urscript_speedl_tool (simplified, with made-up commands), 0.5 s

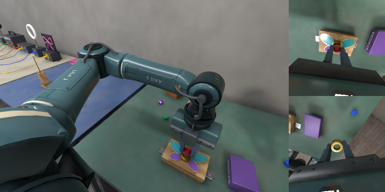R 370 305 142, 0 100 0, 99 0 14, 36. L 127 361 240, 0 100 0, 83 0 -56, 22. Base. Camera 427, 0 58 82, 100 0 0

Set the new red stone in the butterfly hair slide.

right: speedl(in_tool([0.000, 0.000, 0.000, 0.00, 0.00, 0.00]), a=5)
right: rq_move(196)
left: speedl(in_tool([0.001, 0.001, 0.007, 0.00, 0.00, 0.00]), a=5)
left: rq_move(255)
set_base([0.000, 0.000, 0.000])
